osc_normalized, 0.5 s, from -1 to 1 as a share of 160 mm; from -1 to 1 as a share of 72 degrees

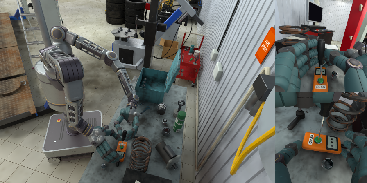R 440 -674 862, 77 -28 -58, -23 -96 17, 148, tips 0 -82 232, 37 95 235, 0 95 235, -37 87 235. L 487 -662 1005, -34 -94 1, -93 34 11, 20, tips 0 25 231, 37 -23 234, 0 -23 234, -37 -22 234. Camera 374 -1330 1961, 19 74 -65, 98 -19 7

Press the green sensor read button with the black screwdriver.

[-0.003, 0.000, 0.002, 0.000, 0.000, 0.000, -0.51, 0.000, -0.103, 0.002, 0.000, 0.010, 0.000, 0.000, 0.010, 0.000, 0.000, 0.125, -0.005, 0.013, 0.019, 0.186, 0.004, -0.004, -0.003, 0.95, 0.000, 0.000, 0.000, 0.000, 0.000, 0.000, 0.000, 0.000, 0.000, 0.000, 0.000, 0.000]
